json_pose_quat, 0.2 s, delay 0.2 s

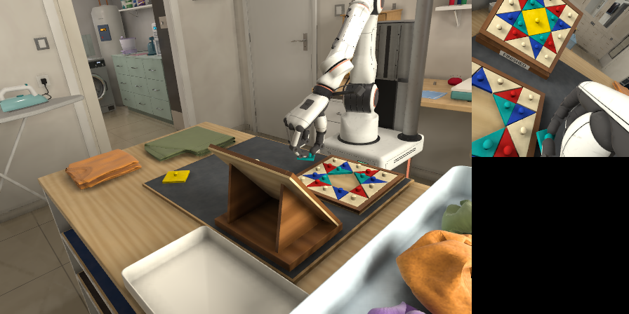R 500 109 58, 0 0 -100, 99 -16 0, 1, tips 25 49 155, 26 80 156, 9 63 94, -14 59 84, -31 58 76. Base. Camera 1251 775 510, -53 -75 -40, -79 61 -10
{"arm": {"position": [0.500, 0.109, 0.058], "rotation": [0.000, -0.760, -0.650, 0.002], "gripper": 0.001, "thumb": [0.025, 0.049, 0.155], "index": [0.026, 0.080, 0.156], "middle": [0.009, 0.063, 0.094], "ring": [-0.014, 0.059, 0.084], "little": [-0.031, 0.058, 0.076]}, "base": [0.000, 0.000, 0.000]}

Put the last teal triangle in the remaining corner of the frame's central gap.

{"arm": {"position": [0.518, 0.202, 0.058], "rotation": [0.001, -0.844, -0.536, -0.002], "gripper": 0.000, "thumb": [0.024, 0.051, 0.153], "index": [0.026, 0.077, 0.155], "ring": [-0.014, 0.058, 0.084], "little": [-0.030, 0.058, 0.077]}}
